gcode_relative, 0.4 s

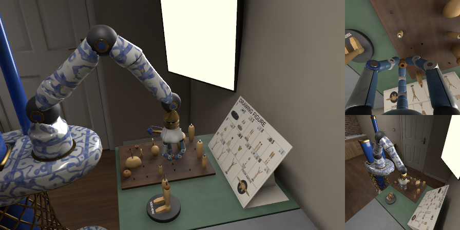R 514 -38 118, 1 0 -100, 81 59 1, 14, tips 0 -15 145, 13 8 145, -13 7 145. Base. Camera 332 -933 828, 18 85 -49, 98 -21 -2

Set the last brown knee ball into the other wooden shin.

G91 G1 X-32.0 Y-76.8 Z45.9 A0.0 B0.0 C0.0 S0.0
